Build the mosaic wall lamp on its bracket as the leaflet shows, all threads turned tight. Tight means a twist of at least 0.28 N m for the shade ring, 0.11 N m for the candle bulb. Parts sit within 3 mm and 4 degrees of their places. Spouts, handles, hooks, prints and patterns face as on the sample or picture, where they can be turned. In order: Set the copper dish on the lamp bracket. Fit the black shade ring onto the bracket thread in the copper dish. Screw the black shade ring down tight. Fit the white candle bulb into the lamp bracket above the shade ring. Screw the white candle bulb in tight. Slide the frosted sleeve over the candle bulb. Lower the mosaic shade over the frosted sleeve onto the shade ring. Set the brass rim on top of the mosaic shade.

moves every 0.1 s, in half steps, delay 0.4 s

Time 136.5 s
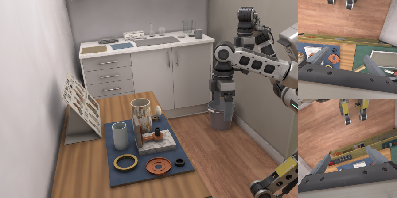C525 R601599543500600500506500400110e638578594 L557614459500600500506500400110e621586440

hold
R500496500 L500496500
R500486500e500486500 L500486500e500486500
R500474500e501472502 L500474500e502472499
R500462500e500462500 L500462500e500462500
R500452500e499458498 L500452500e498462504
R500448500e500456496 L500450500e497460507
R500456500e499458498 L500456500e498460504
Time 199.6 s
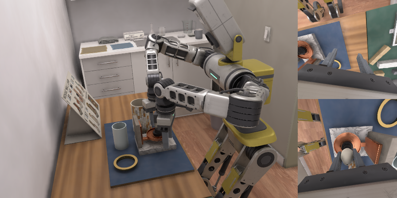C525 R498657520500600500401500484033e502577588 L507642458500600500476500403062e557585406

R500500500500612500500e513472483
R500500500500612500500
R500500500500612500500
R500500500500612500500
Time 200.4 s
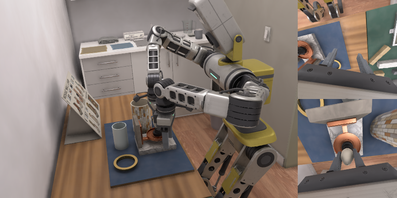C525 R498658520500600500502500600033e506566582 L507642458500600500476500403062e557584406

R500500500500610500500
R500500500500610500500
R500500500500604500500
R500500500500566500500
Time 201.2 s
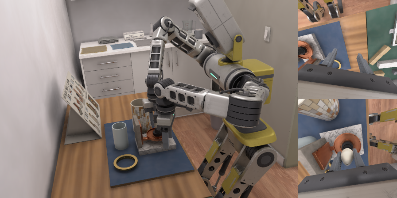C525 R498658520500600500599500513033e515555571 L507642458500600500476500403062e557584406

hold
R500500500500500500500
hold
R500500500500476500500
R500500500500436500500
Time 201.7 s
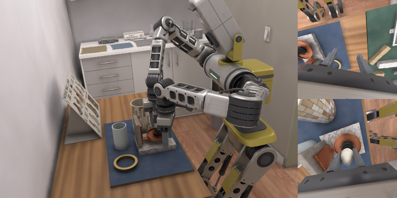C525 R498658520500600500599500511046e515555571 L507642458500600500476500403062e557584406

R498500501500406500500
R500500500500396500500
R500500500500396500500
R500500500500396500500
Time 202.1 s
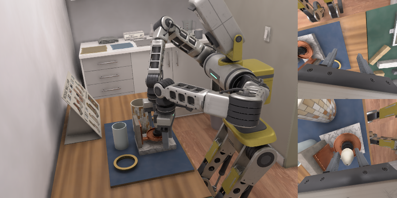C525 R498658520500600500595500532046e513556573 L507642458500600500476500403062e557584406

R500500500500394500500
R500500500500394500500
R500500500500396500500
R500500500500396500500e490520514
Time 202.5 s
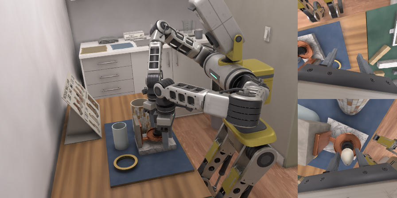C525 R498658520500600500553500584046e508562579 L507642458500600500476500403062e557584406

R500500500500394500500
R500502500500394500500
R500502500500396500500
R500500500500396500500
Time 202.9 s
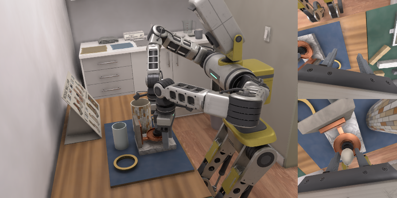C525 R498658520500600500469500595046e505568583 L507642458500600500476500403062e557585406

R500500500500394500500e492518510
R500500500500394500500
R500500500500396500500
R500500500500396500500
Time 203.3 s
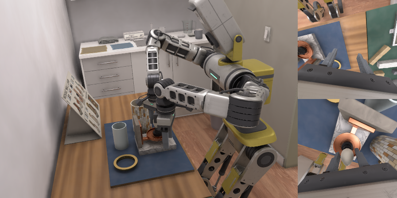C525 R498658520500600500416500554046e503574586 L507642458500600500476500403062e557585406

R500500500500394500500e495516508
R500500500500394500500
R500500500500396500500
R500500500500396500500
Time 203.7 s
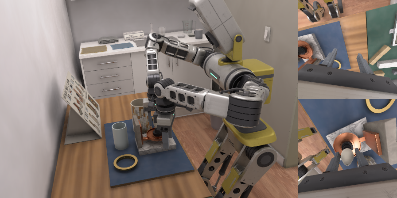C525 R498658520500600500402500479046e501578588 L507642458500600500476500403062e557584406

R500500500500394500500e497512502
R500500500500394500500
R500500500500396500500
R500500500500396500500
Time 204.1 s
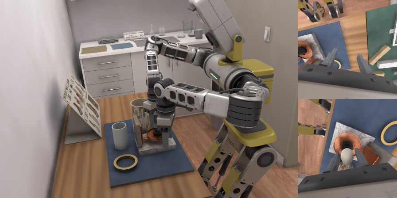C525 R498658520500600500454500411046e500582589 L507642458500600500476500403062e557584406

R500500500502394499500e497510499
R500500500500394500500
R500500500500394500500
R501500502500396500500
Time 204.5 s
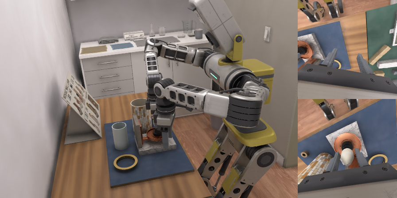C525 R498658520500600500529500404046e499585590 L507642458500600500476500403062e557584406

R500500500500418500500e499504498
R500500500501460502500
hold
R500502500500500500500
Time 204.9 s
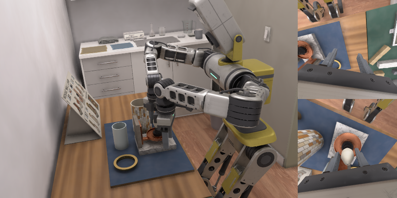C525 R498658520500600500583500445046e499588591 L507642458500600500476500403062e557584406

hold
R500500500
R500500500500500500485
hold
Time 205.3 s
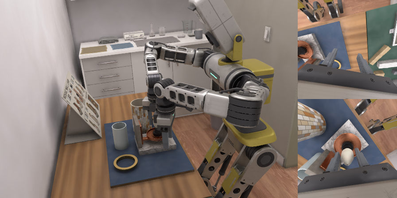C525 R498658520500600500595500469046e499587591 L507642458500600500476500403062e557584406

R500500500
hold
R500500500500524500497
R500500500500566500500
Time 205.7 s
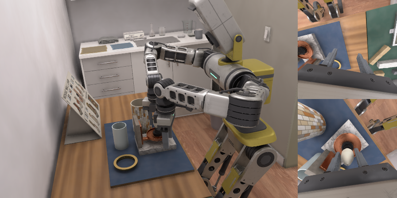C525 R498658520500600500595500469034e499587591 L507642458500600500476500403062e557584406

R500500500500596500500
R500500500500604500500e503486498
R500500500500606500500
R500500500500606500500
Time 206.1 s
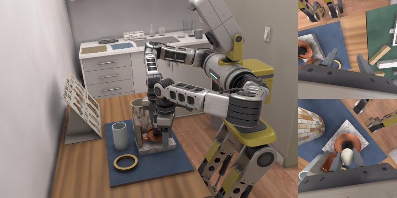C525 R498658520500600500586500449033e499587590 L507642458500600500476500403062e557584406

R500500500500606500500
R500500500500606500500e504482495
R500500500500608500500
R500500500500608500500
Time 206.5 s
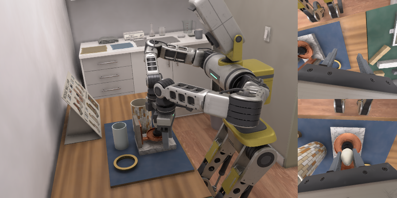C525 R498658520500600500525500403033e499584590 L507642458500600500476500403062e557585406

R500500500500606500500
R500500500500606500500e506480494
R500500500500606500500
R500500500500606500500
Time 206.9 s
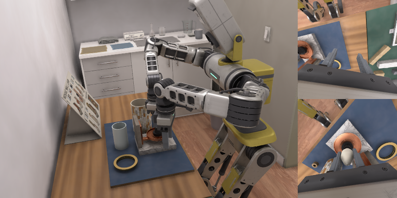C525 R498658520500600500441500420033e500581589 L507642458500600500476500403062e557584406

R500500500500606500500
R500500500500606500500e508476490
R500500500500608500500
R500500500500608500500
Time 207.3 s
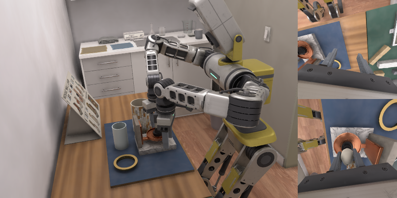C525 R498658520500600500403500476033e501578588 L507642458500600500476500403062e557584406

R500500500500606500500
R500500500500606500500
R500500500500590500500e511476488
R500500500500564500500
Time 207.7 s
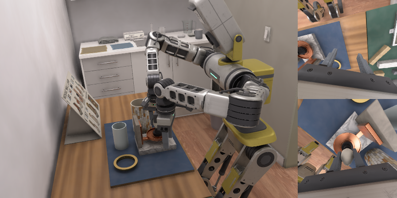C525 R498658520500600500420500560033e503573586 L507642458500600500476500403062e556584406

R500500500500546500500
R500500500500538500500
R500500500500530500500
R500500500500518500500
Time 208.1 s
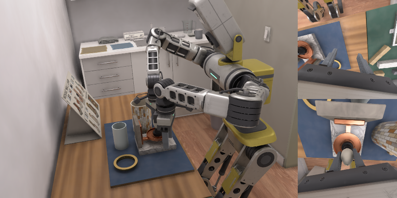C525 R498658520500600500463500593033e505569583 L507642458500600500476500403062e557585406

hold
hold
R500500500500502500513
hold
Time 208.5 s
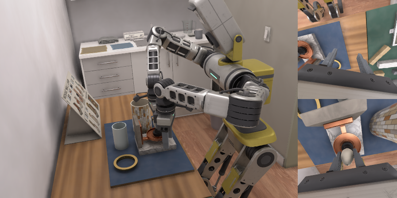C525 R498658520500600500482500598034e505568583 L507642458500600500476500403062e557584406

hold
hold
hold
hold
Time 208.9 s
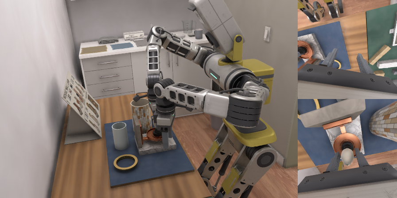C525 R498658520500600500483500599046e505568583 L507642458500600500476500403062e557584406

R500480500500498500540
R496458500500494500540
R479436501500482500531
R458424500500470500500
R429436499500464500500
R406456500502466499500
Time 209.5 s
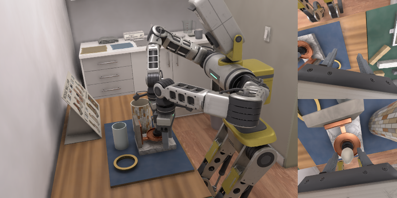C525 R497652520500600500479500598086e506566584 L507642458500600500476500403062e557584406

R391476499502468499500
R388488498500470500500
R390504500498468501500
R396520499499466503500
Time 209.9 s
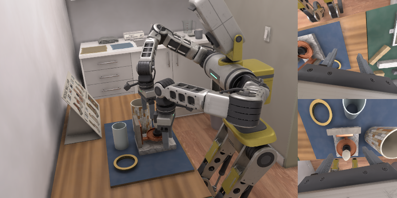C525 R483641520500600500459500591090e506567586 L507642458500600500476500403062e557584406

R419542498501466502500
R448558499501468502500
R474554500499478503500
R490538499499488503500
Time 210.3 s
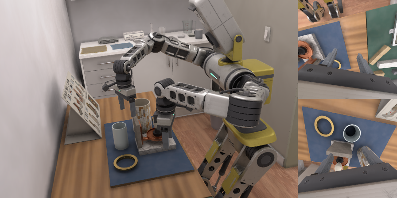C525 R460641520501600500438501579090e501577579 L507642458500600500476500403062e557584406

R499520498501494502500
hold
hold
R500500500
